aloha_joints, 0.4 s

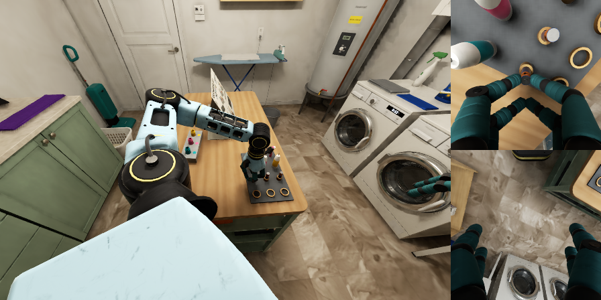R joints 108 12 -97 57 -74 97 135, 565 -71 287, 0 0 -100, 0 100 0, 112, tips 19 -66 131, 19 66 131, -19 66 131, -19 -66 131. L joints 84 81 -103 121 79 -75 133, 380 331 61, 0 0 -100, 2 -100 0, 9, tips 19 12 130, 19 -13 130, -19 -6 128, -19 6 128. Torso joints 752. Base. Head 59 45. Camera 96 71 594, 36 60 -71, 86 -52 0
[1.474, 1.409, -1.797, 2.110, 1.384, -1.305, 2.322, 0.08, 0.019, 0.012, 0.130, 0.019, -0.013, 0.130, -0.019, -0.006, 0.128, -0.019, 0.006, 0.128, 1.887, 0.210, -1.689, 0.999, -1.284, 1.696, 2.360, 1.00, 0.019, -0.066, 0.131, 0.019, 0.066, 0.131, -0.019, 0.066, 0.131, -0.019, -0.066, 0.131, 0.752, 0.000, 0.000, 0.000, 1.027, 0.793]

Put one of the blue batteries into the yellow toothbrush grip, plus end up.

[1.510, 1.574, -1.750, 2.212, 1.423, -1.378, 2.317, 0.00, 0.019, -0.002, 0.123, 0.019, 0.010, 0.119, -0.019, 0.009, 0.120, -0.019, -0.009, 0.120, 1.889, 0.212, -1.689, 1.004, -1.284, 1.696, 2.364, 1.00, 0.019, -0.066, 0.131, 0.019, 0.066, 0.131, -0.019, 0.066, 0.131, -0.019, -0.066, 0.131, 0.752, 0.000, 0.000, 0.000, 1.026, 0.793]
